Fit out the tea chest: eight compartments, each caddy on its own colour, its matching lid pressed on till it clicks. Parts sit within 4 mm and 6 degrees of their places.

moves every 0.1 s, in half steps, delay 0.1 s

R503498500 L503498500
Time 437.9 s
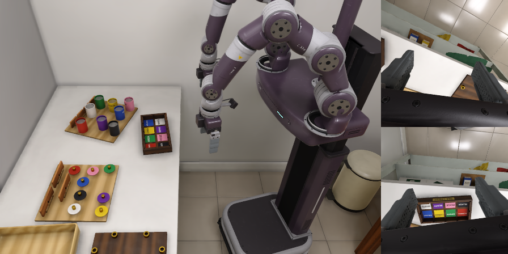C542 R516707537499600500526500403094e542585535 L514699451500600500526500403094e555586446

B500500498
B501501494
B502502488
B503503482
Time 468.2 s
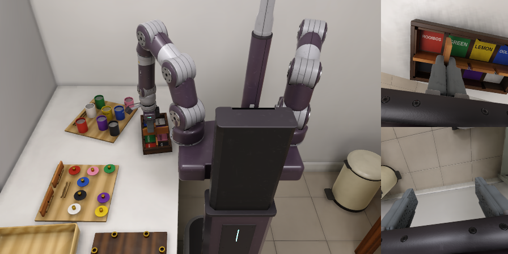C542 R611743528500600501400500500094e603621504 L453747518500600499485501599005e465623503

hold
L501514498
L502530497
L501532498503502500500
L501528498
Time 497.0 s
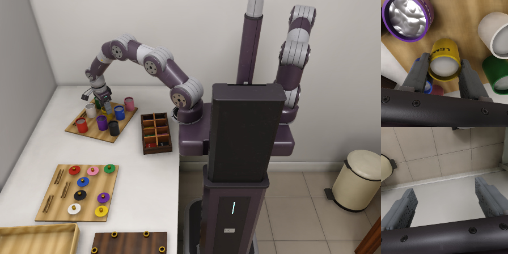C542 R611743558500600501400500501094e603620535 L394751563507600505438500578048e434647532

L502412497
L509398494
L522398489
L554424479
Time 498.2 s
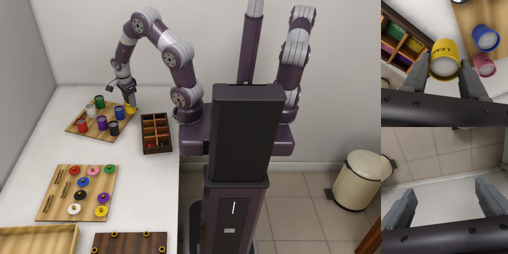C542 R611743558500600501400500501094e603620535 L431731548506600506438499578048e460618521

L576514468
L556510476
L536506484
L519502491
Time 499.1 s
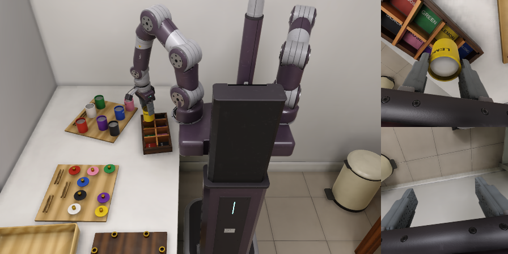C542 R611743558500600501400500501094e603620535 L449735540507600505438500578048e468615518

L498530499
L498538499
L498538499
L500532497
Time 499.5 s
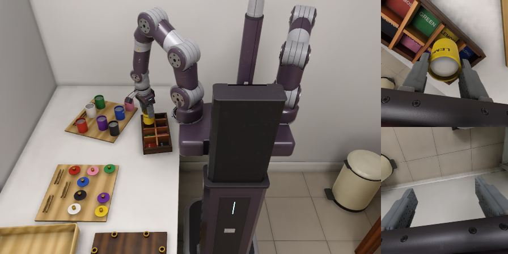C542 R611743558500600501400500501094e603620535 L449742540507600505438501579048e463621522

L501528498
L501532498
L501540498
L501536498
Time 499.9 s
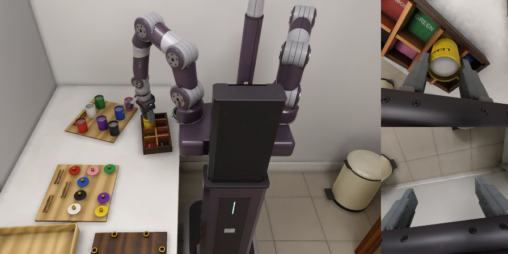C542 R611743558500600501400500501094e603620535 L449750540507600505438501579048e459627524

L500524500
L501510498
L501504498
hold
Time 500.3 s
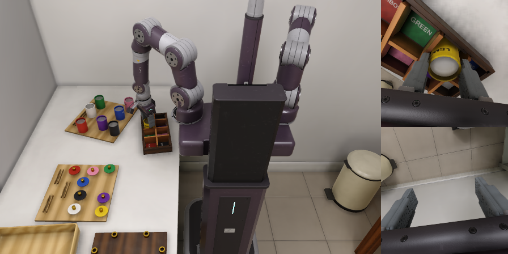C542 R611743558500600501400500501094e603620535 L449754540507600505439500579048e459630525

hold
L501504498500500500510
L501504498500500500507
R500498500 L500498500
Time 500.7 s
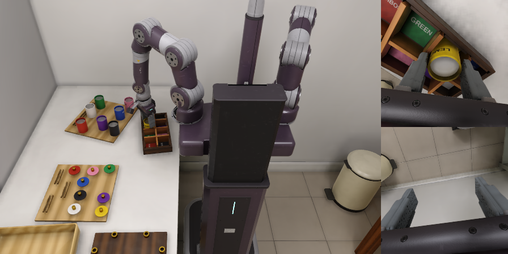C542 R611743558500600501400500501094e603621535 L449755540507600505439500579058e459630525

L501480498
L500462500
L496442502499496502500
L485430507499494502500
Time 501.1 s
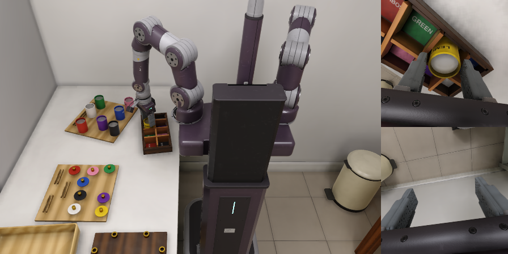C542 R611743558500600501400500501094e603620535 L449749540507600505438500579055e461624524

L457444523497486500500
L427466541496478502500
L412486553495476504500
L408496555495476504503
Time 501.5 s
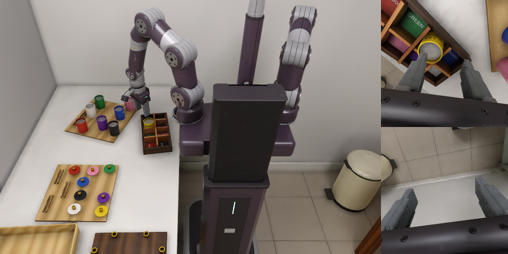C542 R611743558500600501400500501094e603620535 L438739546505600504429501571055e459621525

L406502554495474504500
L411506550497476505500
L421508547498478506500
L434508539498482506500
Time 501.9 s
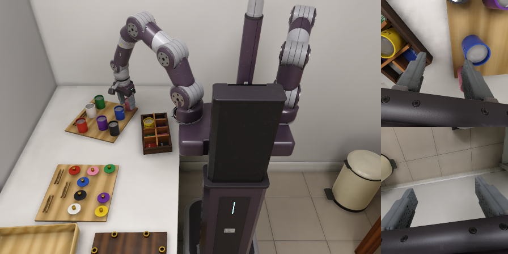C542 R611743558500600501400500501094e603620535 L421740557503600501419502559058e452627530

L453506528499486504500
L471504516500492503500
L487502508
L496500502
